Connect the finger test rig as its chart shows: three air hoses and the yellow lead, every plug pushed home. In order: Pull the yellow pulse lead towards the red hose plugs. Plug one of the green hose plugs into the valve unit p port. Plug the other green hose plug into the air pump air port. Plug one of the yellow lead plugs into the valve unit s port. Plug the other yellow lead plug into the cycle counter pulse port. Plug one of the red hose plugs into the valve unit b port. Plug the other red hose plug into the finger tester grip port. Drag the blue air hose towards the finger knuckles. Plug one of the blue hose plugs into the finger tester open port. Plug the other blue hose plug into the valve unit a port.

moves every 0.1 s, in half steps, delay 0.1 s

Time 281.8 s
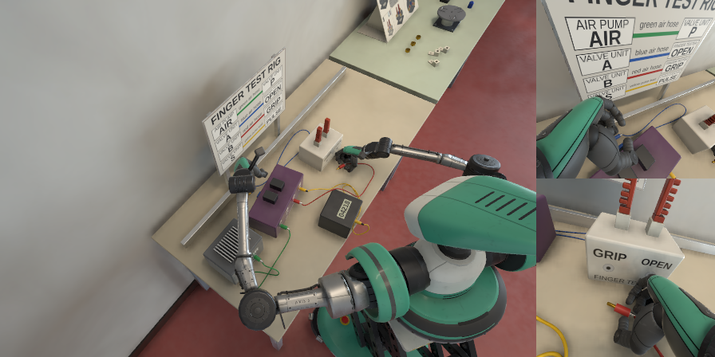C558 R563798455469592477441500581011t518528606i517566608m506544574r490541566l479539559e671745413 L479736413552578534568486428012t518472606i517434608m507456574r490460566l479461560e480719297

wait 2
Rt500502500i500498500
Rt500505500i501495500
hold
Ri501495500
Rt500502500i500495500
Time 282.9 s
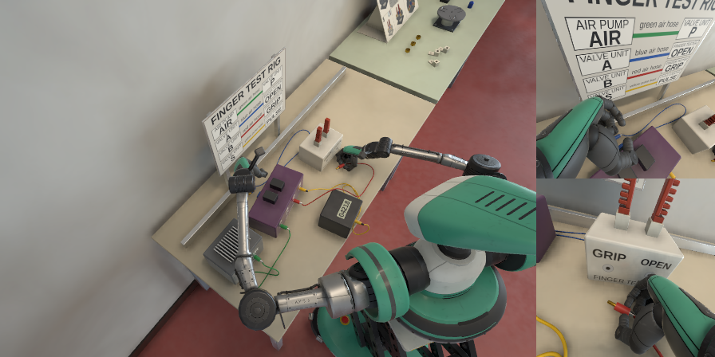C558 R563798455469592477441500581004t518532606i518559607m506543574r490541566l479539559e671745413 L479736413552578535568486428012t518472606i517434608m507456574r490460566l479461560e480719297

Rt501507497m500500497l501500497
R500500500t501507497i501493497m500500497r500500497
R500502500i501492497m500500497r500500497l501501498
Rm500500497l500500498
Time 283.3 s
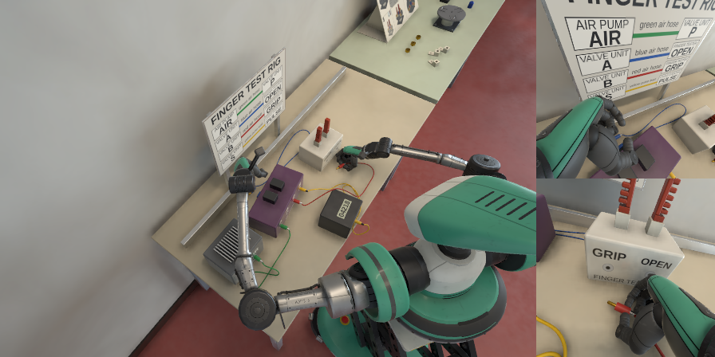C558 R563799455469592477441500581001t518534605i518558607m507544570r490540562l479540556e671745413 L479736413552578535568486428012t518472606i517434608m507456574r490460566l479461560e480719297

Rt500507498m500500497r500500497l500500498
R500504500m500500497l500500498
hold
Rm500500497r500501497l500501498
hold
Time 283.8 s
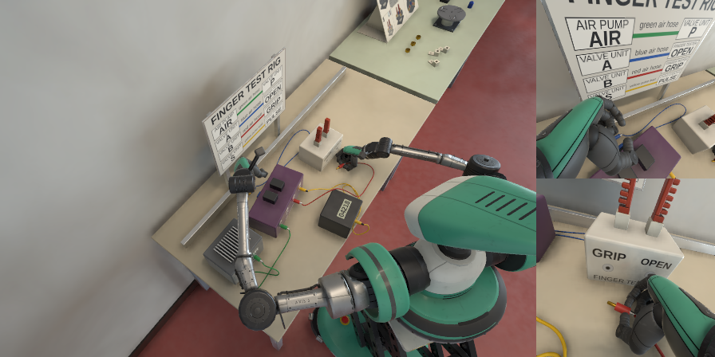C558 R563798455468592477441500581001t518534606i518557607m507544566r490540559l478540553e671745413 L479736413552578535568487428012t518472606i517434608m507456574r490460566l479461560e480719297

hold
R500498500500506500500t501508496i502491495m500501498r500501499l500501499
R502494498498512500500t501511495i502489494
R503488493496522501500t501512494i502488493r500501499
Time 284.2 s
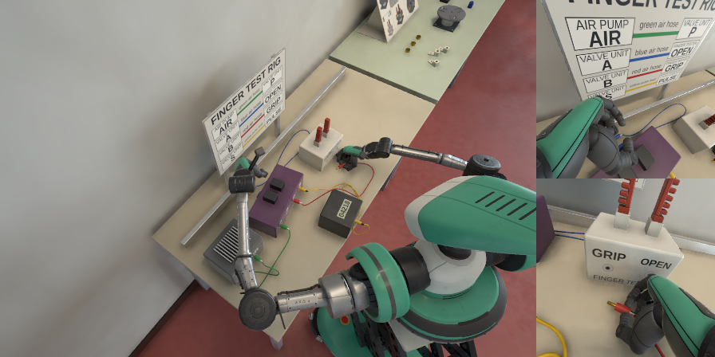C558 R563798456468592478443500582001t518534606i519557607m507544563r490542557l478541552e671746413 L479736413552578534568486428012t518472606i517434608m507456574r490460566l479461560e480719297

R504480489496530501500t502513494i503487493r500501499
R504472483495542503500
R505466476493552504500
R506464472493558504500
